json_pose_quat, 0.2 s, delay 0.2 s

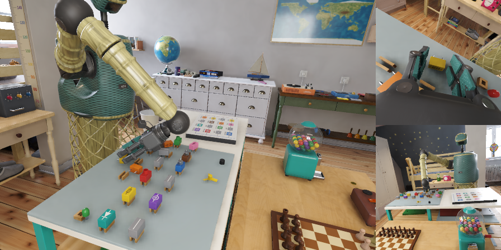R 665 -316 46, -64 -52 -57, -63 78 0, 52. Base. Camera 1306 -755 441, -59 73 -34, 77 64 5
{"arm": {"position": [0.665, -0.316, 0.046], "rotation": [0.437, 0.296, -0.835, 0.157], "gripper": 0.052}, "base": [0.000, 0.000, 0.000]}

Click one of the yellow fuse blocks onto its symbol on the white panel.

{"arm": {"position": [0.666, -0.315, 0.044], "gripper": 0.027}}
